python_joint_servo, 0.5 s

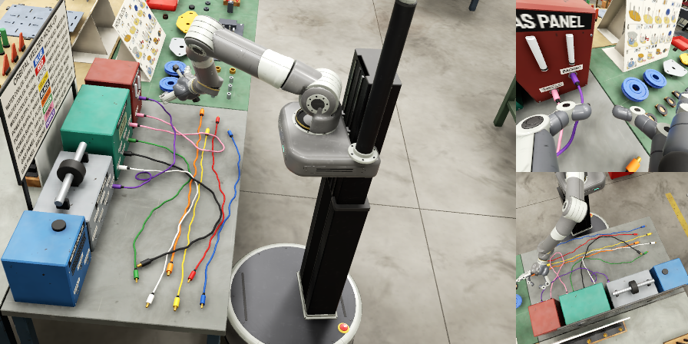R joints 17 70 -36 107 5 -52 135, 530 -531 128, 54 -61 -57, -66 -74 17, 32, tips 0 -29 158, 30 125 157, 0 27 160, -30 125 157. Torso joints 922. Base. Camera 465 1417 1490, -13 -73 -67, -99 8 9
arm.servo_j([0.301, 1.224, -0.622, 1.859, 0.086, -0.909, 2.356])
arm.gripper.move(0.032)
arm.move_thumb(0.000, -0.029, 0.158)
arm.move_index(0.030, 0.125, 0.157)
arm.move_middle(0.000, 0.027, 0.160)
arm.move_ring(-0.030, 0.125, 0.157)
torso.move(0.922)
base.move(0.000, 0.000, 0.000)

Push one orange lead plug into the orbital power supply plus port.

arm.servo_j([0.164, 1.301, -0.641, 1.896, 0.480, -0.687, 2.274])
arm.move_middle(0.000, 0.026, 0.160)
arm.move_ring(-0.030, 0.124, 0.157)
torso.move(0.920)
